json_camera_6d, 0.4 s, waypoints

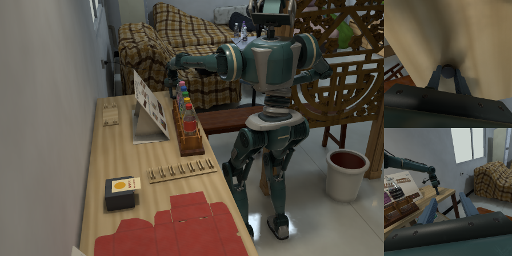R 316 -294 2191, -84 -23 49, 54 -43 72, 54. L -116 -207 2377, 4 88 48, -94 -13 32, 30. Base. Camera 971, -4 -88 -48
{"right": {"position": [0.316, -0.294, 2.191], "rotation": [-0.046, -0.872, -0.488, 0.537, -0.433, 0.724], "gripper": 0.054}, "left": {"position": [-0.116, -0.207, 2.377], "rotation": [-0.347, 0.459, -0.818, -0.937, -0.131, 0.323], "gripper": 0.030}, "base": [0.000, 0.000, 0.000]}

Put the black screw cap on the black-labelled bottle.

{"right": {"position": [0.316, -0.294, 2.191], "rotation": [-0.044, -0.872, -0.487, 0.524, -0.435, 0.732], "gripper": 0.054}, "left": {"position": [-0.115, -0.224, 2.368], "rotation": [-0.349, 0.459, -0.817, -0.936, -0.133, 0.325], "gripper": 0.000}, "base": [-0.001, 0.000, 0.001]}
